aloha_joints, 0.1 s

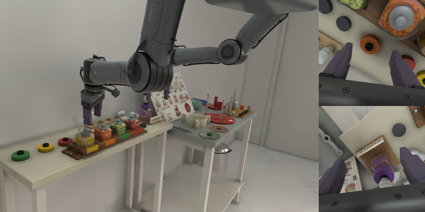R joints 30 -9 -15 57 0 -88 18, 574 -75 963, 0 0 -100, 0 100 0, 94. L joints 3 2 10 86 -26 -73 59, 498 279 916, 26 -6 -96, -64 73 -22, 66. Torso joints 646. Base. Camera -434 572 1220, 81 -53 -24, -53 -84 7
[0.058, 0.040, 0.166, 1.497, -0.462, -1.280, 1.034, 0.70, 0.518, -0.157, -0.269, 1.000, -0.006, -1.538, 0.316, 1.00, 0.646, 0.000, 0.000, 0.000]

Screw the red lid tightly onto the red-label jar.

[0.138, 0.044, 0.257, 1.379, -0.366, -1.374, 1.110, 0.70, 0.519, -0.157, -0.269, 0.998, -0.006, -1.538, 0.316, 1.00, 0.646, 0.000, 0.000, 0.000]
